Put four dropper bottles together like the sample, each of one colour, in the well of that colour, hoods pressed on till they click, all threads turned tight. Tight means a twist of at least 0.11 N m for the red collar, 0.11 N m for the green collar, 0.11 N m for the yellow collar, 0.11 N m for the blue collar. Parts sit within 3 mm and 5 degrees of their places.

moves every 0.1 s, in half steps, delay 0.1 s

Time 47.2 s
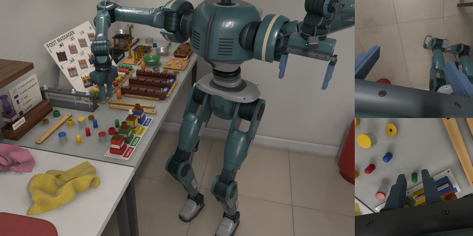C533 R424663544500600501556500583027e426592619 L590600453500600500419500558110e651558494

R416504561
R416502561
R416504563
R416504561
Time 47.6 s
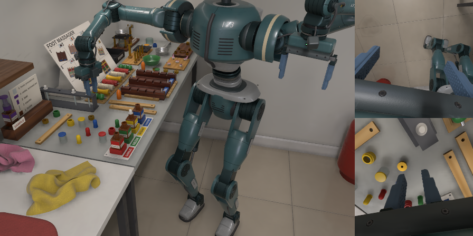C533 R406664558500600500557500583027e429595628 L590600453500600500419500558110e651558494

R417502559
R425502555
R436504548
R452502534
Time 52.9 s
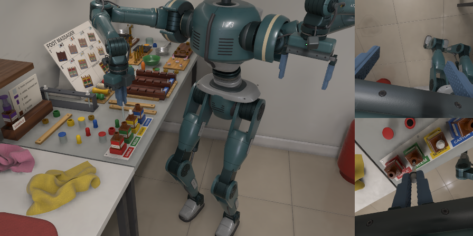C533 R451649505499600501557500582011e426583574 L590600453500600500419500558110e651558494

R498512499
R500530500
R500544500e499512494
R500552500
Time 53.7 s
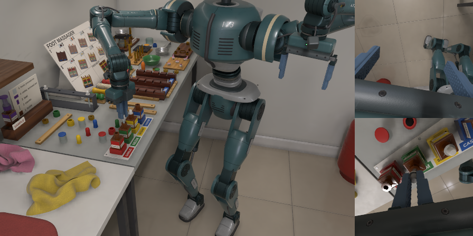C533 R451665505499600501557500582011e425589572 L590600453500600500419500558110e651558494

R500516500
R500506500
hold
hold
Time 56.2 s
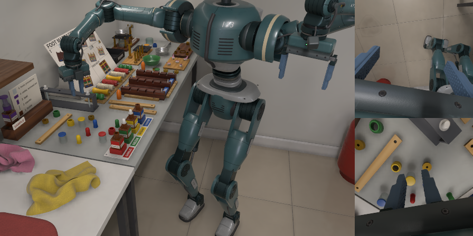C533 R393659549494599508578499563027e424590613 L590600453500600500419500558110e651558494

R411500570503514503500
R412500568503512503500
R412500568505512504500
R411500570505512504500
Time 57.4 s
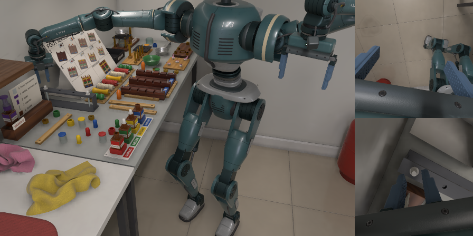C533 R349664583493598516590499544027e422596600 L590600453500600500419500558110e651558494

hold
hold
R502514501
R502526501
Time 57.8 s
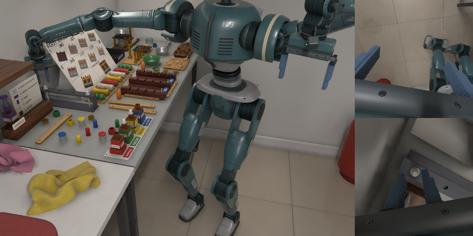C533 R349664583493598516590500544027e422597600 L590600453500600500419500558110e651558494

R502528501
R500522500
R500516500
R501510498
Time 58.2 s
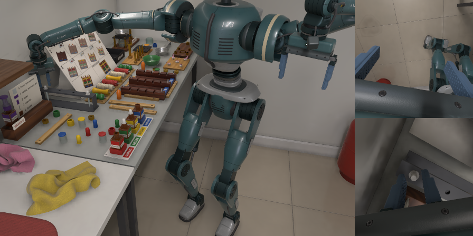C533 R349670583493598516590499543027e422599599 L590600453500600500419500558110e651558494

R500506500
R500502500
hold
R500500500500502500482
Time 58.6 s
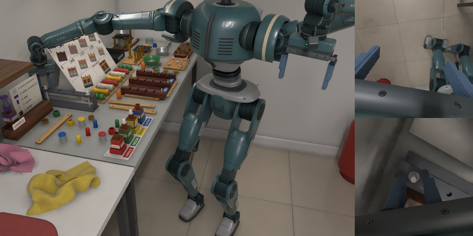C533 R349671583493598516590499544027e422600599 L590600453500600500419500558110e651558494

hold
hold
hold
hold
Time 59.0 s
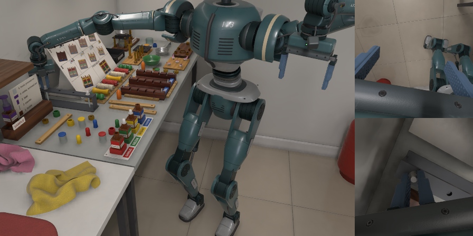C533 R349671583493598516590499543011e422600598 L590600453500600500419500558110e651558494

hold
R500496500
R500488500
R500474500
R500448500
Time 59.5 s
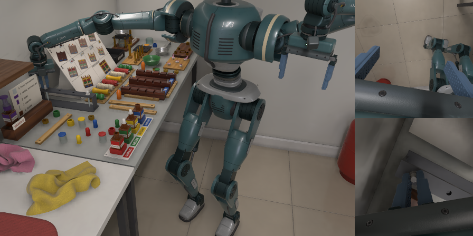C533 R349669583493598516590499543011e422598599 L590600453500600500419500558110e651558494

R500426500
R500416500
R503418500
R519434492
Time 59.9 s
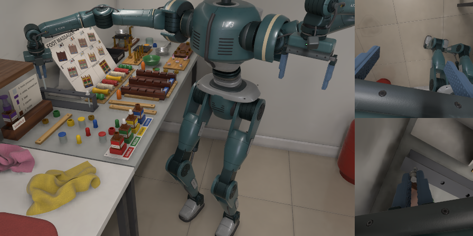C533 R349653583493598516590500543011e422591603 L590600453500600500419500558110e651558494

R541454484
R567474474
R589490466
R597498462
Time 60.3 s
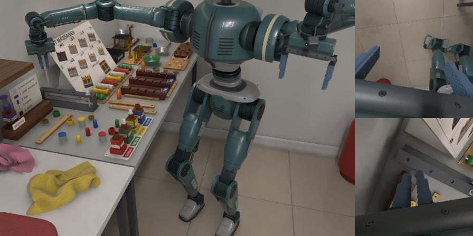C533 R360645579492598516590500543011e425589616 L590600453500600500419500558110e651558494

R598502461500500500500
R599504459
R601504460
R601504460e509498517
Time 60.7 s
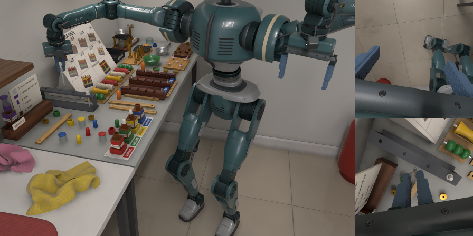C533 R381645571491598517590501543011e428591624 L590600453500600500419500558110e651558494

R601504460
R599502459
R599504459
R599504459
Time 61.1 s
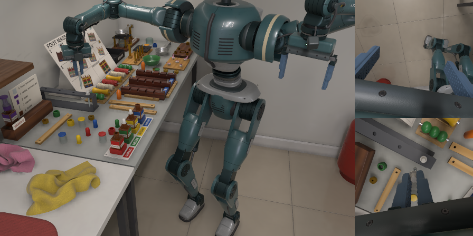C533 R402645563491598517590501543011e428590625 L590600453500600500419500558110e651558494

R601504460
R601504460
R599504459e487482462
R599502459e487472449
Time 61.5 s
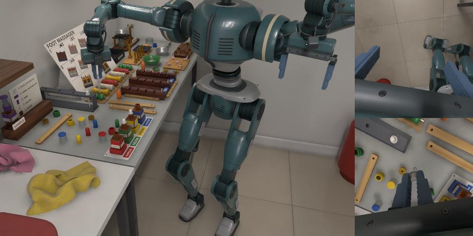C533 R424646554491598517590501543011e426588619 L590600453500600500419500558110e651558494

R598502461
R598502461
R598502461
R591502463
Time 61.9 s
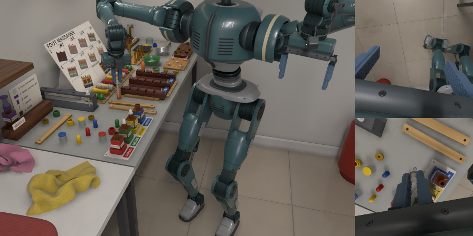C533 R445646546491598517590501543011e423582604 L590600453500600500419500558110e651558494

R579504469
R553508478
R529514490
R511510496
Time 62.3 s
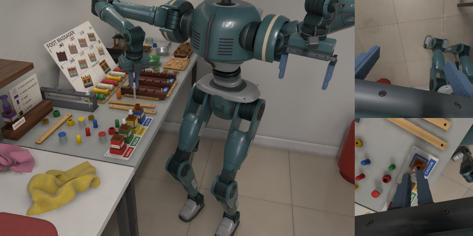C533 R460647540491598517590501543011e423580592 L590600453500600500419500558110e651558494

hold
hold
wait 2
R498504499
R498512499
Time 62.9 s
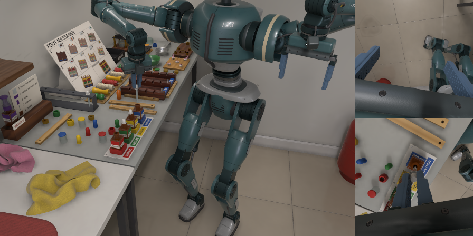C533 R460648540492598516590500543011e423581592 L590600453500600500419500558110e651558494

R500530500e500506490
R500546500e499510489
R500552500
R500552500
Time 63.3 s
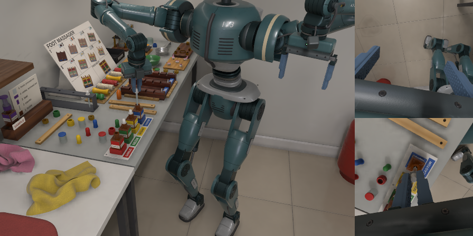C533 R460656540492598517590500543011e423583590 L590600453500600500419500558110e651558494

R500552500
R500550500
R500534500
R500516500
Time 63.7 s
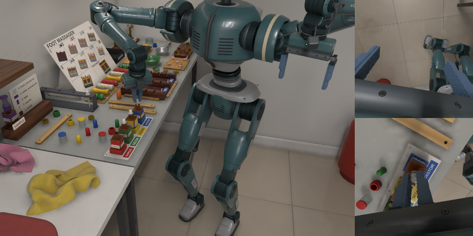C533 R460666540492598517590500543011e422588588 L590600453500600500419500558110e651558494

hold
R500502500
hold
hold
R500500500
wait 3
R500500500500500500513
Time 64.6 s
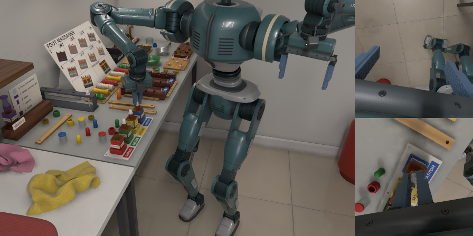C533 R460667540492598517590500543011e422588587 L590600453500600500419500558110e651558494

hold
hold
hold
R500496500
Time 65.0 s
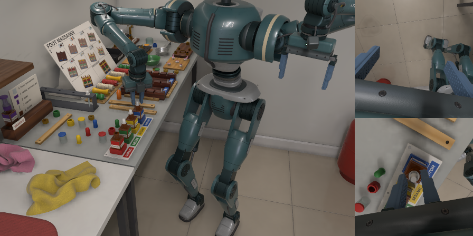C533 R460667540492598517590500543024e422588587 L590600453500600500419500558110e651558494

R500484500
R492474504
R473468514498500499500
R449472526497500497503
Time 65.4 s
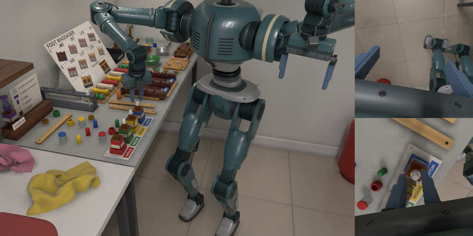C533 R458663541492598516590500543024e422586592 L590600453500600500419500558110e651558494

R423486538494498495500
R408500547493498497500
R403506551494500498500
R402508549494500498500
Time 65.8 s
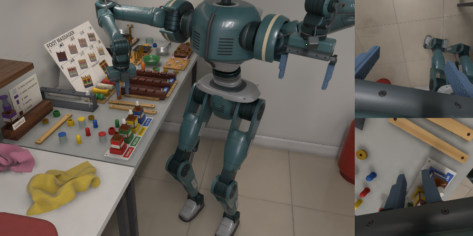C533 R440661550495599511590500544027e425590615 L590600453500600500419500558110e651558494

R403508548493500497500
R403508548493500497500
R402508549493500499500
R406508547493500499500
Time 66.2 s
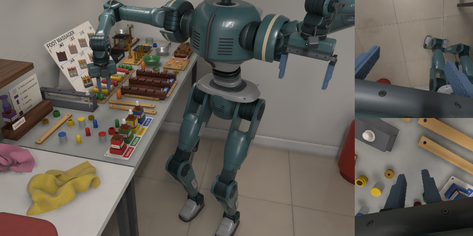C533 R418663561498600506590500543027e430595631 L590600453500600500419500558110e651558494

R414508544494500498500
R426506538494500498500
R449504526
R470502515
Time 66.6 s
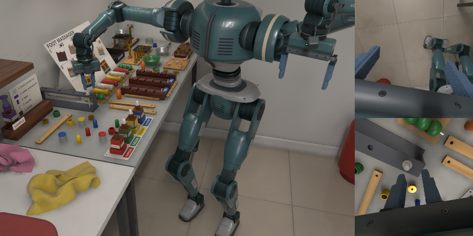C533 R403665569500600501590500543027e433597635 L590600453500600500419500558110e651558494

R488500506500498500500
R497500500
hold
hold
R501514498
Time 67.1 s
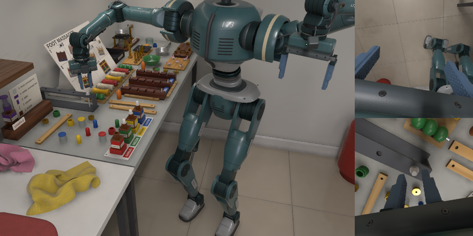C533 R401665569500600501590499544027e433596635 L590600453500600500419500558110e651558494

R501526498
R500528500
R500522500
R500516500
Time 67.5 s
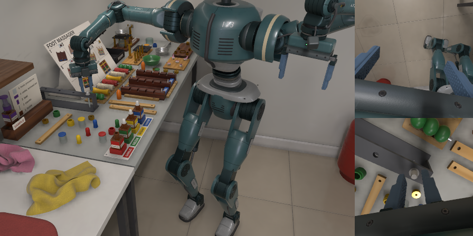C533 R401669569500600501590499544027e432597634 L590600453500600500419500558110e651558494

R500510500
R500504500
hold
R500500500500500500482
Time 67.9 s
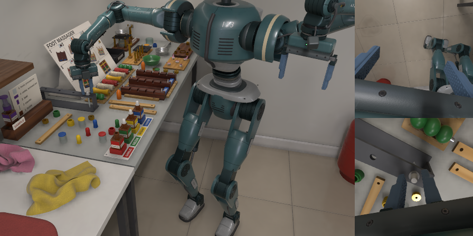C533 R401671569500600501590499544027e432597634 L590600453500600500419500558110e651558494

hold
hold
hold
R500498500
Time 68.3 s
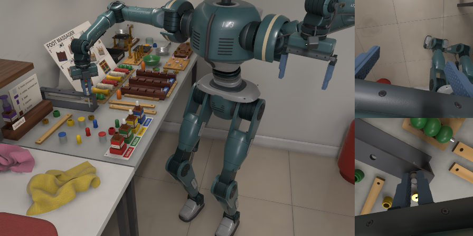C533 R401671569500600501590499544011e432597634 L590600453500600500419500558110e651558494

R500488500
R500474500
R500450500
R502428501
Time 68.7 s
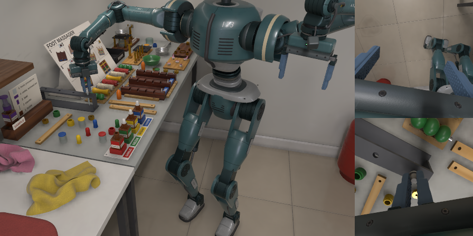C533 R401665569500600501590500544011e433597635 L590600453500600500419500558110e651558494

R500414500
R501412498
R507426488
R514446473
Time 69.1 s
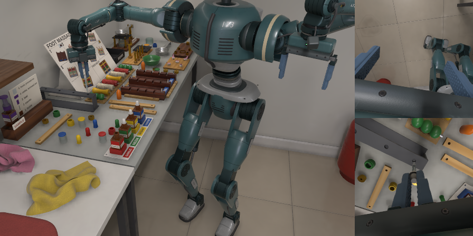C533 R402648568500600501590500544011e433596636 L590600453500600500419500558110e651558494

R528468446500500500500
R541486423e473472450 Le500500500
R548498411e472462439
R550500409e473466432
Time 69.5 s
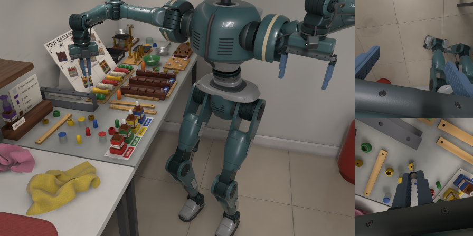C533 R410643553499600501590500544011e428590626 L590600453500600500419500558110e651558494

R553506409e474474423
R551506408e478474418
R548504408
R548502408
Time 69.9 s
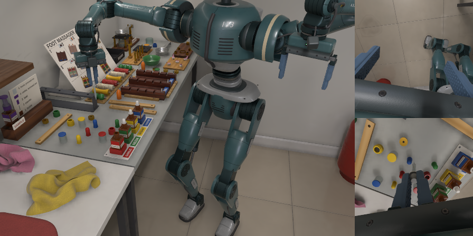C533 R421644534499600502590500544011e424584608 L590600453500600500419500558110e651558494

R551504408
R551504408
R551504408e507484405
R551502408e513484403
